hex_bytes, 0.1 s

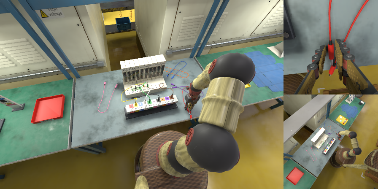R 387 893 408, 10 99 -12, 98 -7 21, 21. Base. Camera 922, 0 86 52, 100 0 0

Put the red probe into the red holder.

802800817800800800D69800800800
